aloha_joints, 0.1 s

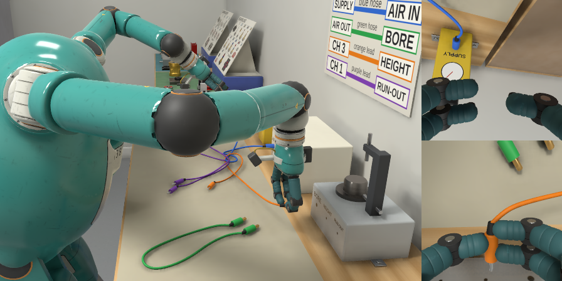R joints 88 68 -72 97 91 -83 -42, 512 -250 71, 5 1 -100, -2 100 1, 4, tips 0 -11 129, 12 9 130, -12 10 130. L joints 62 105 -48 138 51 -68 -7, 467 384 173, 70 23 -67, -28 96 4, 23, tips 0 21 130, 12 -19 131, -12 -19 131. Torso joints 463. Base. Camera 236 -1039 512, 13 93 -34, 99 -13 2
[1.076, 1.828, -0.841, 2.412, 0.882, -1.191, -0.119, 0.18, 0.000, 0.021, 0.130, 0.012, -0.019, 0.131, -0.012, -0.019, 0.131, 1.541, 1.185, -1.256, 1.700, 1.589, -1.442, -0.732, 0.03, 0.000, -0.011, 0.129, 0.012, 0.009, 0.130, -0.012, 0.010, 0.130, 0.463, 0.000, 0.000, 0.000]

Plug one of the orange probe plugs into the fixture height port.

[1.077, 1.831, -0.840, 2.414, 0.883, -1.188, -0.118, 0.18, 0.000, 0.021, 0.130, 0.012, -0.019, 0.131, -0.012, -0.019, 0.131, 1.546, 1.100, -1.294, 1.527, 1.609, -1.441, -0.872, 0.00, 0.000, 0.000, 0.122, 0.012, 0.000, 0.125, -0.012, -0.001, 0.125, 0.462, 0.000, 0.000, 0.000]
